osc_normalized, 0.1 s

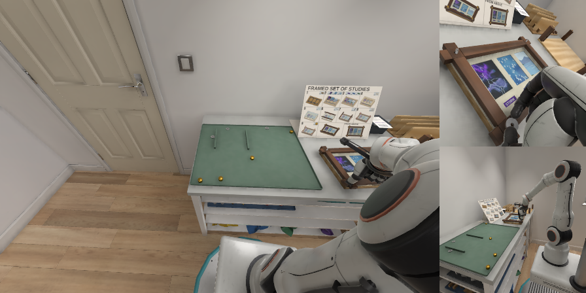R 449 -356 56, 0 1 -100, 59 -81 -1, 7, tips 23 45 155, 26 83 156, 9 63 92, -14 60 81, -31 59 74. Base. Camera 21 167 609, 70 10 -71, 15 -99 0

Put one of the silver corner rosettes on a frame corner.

[0.000, 0.005, -0.007, 0.000, 0.000, 0.000, 1.00, 0.000, 0.000, 0.000, 0.000, 0.000, 0.000, 0.000, 0.000, 0.000, 0.000, 0.000, 0.000, 0.000, 0.000, 0.000, 0.000, 0.000, 0.000]
